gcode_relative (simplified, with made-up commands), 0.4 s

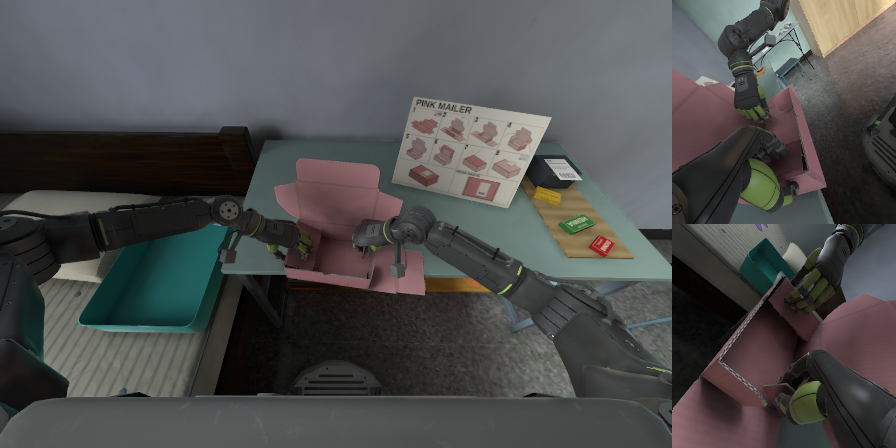R 467 -90 825, 22 -11 -97, 29 96 -4, 0, tips 17 45 122, 21 57 125, 5 56 125, -12 52 122, -28 55 109. L 427 122 851, 1 -9 -100, -6 99 -9, 41, tips 16 -26 123, 21 -78 126, 5 -85 125, -13 -88 122, -28 -90 109. Base. Head 0 53. Camera 97 0 1433, 61 0 -80, 0 -100 0

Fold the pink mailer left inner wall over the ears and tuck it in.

T1 G91 G1 X-0.1 Y-0.3 Z0.0
T2 G91 G1 X1.2 Y0.3 Z0.0 A0.0 B0.0 C-0.4 S70.2
T2 M100 (thumb) -3.9 43.2 8.3
T2 M100 (index) 0.9 -22.5 1.3
T2 M100 (middle) -1.0 -7.1 1.1
